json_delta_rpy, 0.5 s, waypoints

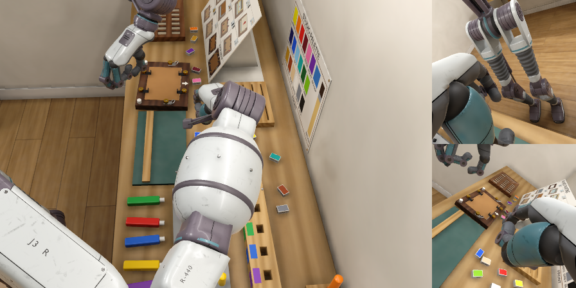R 545 -56 201, 2 14 -99, 15 98 14, 0, tips 44 96 117, 40 136 149, 7 50 80. L 386 196 172, 0 -1 -100, 87 49 -1, 30, tips 24 -23 135, 24 -93 136, 9 -54 93. Base. Camera 285 -734 988, 25 60 -76, 94 -34 4

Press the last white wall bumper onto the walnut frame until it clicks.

{"right": {"position": {"x": 0.1, "y": 0.2, "z": -0.1}, "rotation": {"roll": 0.0, "pitch": -0.1, "yaw": 0.0}, "thumb": {"thumb_x": 0.5, "thumb_y": -0.1, "thumb_z": 0.5}, "index": {"index_x": 0.1, "index_y": 0.0, "index_z": 0.0}, "middle": {"middle_x": 0.0, "middle_y": 0.0, "middle_z": -0.1}}, "left": {"position": {"x": -15.1, "y": -15.8, "z": 15.7}, "rotation": {"roll": -0.2, "pitch": 0.5, "yaw": 0.0}, "grip": 0.26, "thumb": {"thumb_x": -0.1, "thumb_y": 0.8, "thumb_z": 0.2}, "index": {"index_x": -0.2, "index_y": -0.6, "index_z": 0.1}, "middle": {"middle_x": 0.0, "middle_y": 0.0, "middle_z": 0.1}}, "base": {"forward": 0.0, "left": 0.1, "turn_left": 0.0}}
